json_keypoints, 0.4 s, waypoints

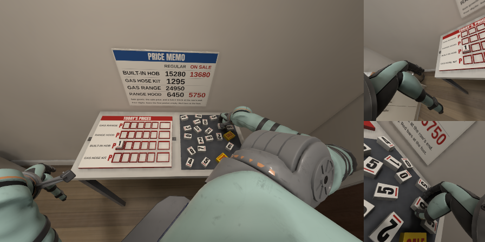R 230 -590 38, 0 0 -100, 76 -65 0, 23, tips 13 22 104, 17 58 105, 4 58 104. L 396 81 218, 0 0 -100, -100 0 0, 81, tips 13 10 103, 18 -89 104, 3 -90 105. Base. Head -47 47. Camera 79 -61 631, 42 -50 -76, -73 -69 5
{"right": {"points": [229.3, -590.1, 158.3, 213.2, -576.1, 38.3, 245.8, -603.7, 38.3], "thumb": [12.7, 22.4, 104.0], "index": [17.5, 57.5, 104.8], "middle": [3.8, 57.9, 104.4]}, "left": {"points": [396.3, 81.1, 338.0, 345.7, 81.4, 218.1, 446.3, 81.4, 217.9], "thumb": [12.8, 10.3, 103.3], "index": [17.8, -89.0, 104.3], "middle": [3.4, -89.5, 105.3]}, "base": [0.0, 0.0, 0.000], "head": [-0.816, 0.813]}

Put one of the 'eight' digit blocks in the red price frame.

{"right": {"points": [255.4, -543.2, 189.4, 243.4, -535.9, 69.4, 267.5, -549.7, 69.4], "thumb": [13.9, 35.3, 101.1], "index": [17.6, 48.5, 102.8], "middle": [3.9, 52.9, 103.8]}, "left": {"points": [396.3, 81.2, 338.0, 345.6, 81.5, 218.2, 446.2, 81.5, 217.9]}}
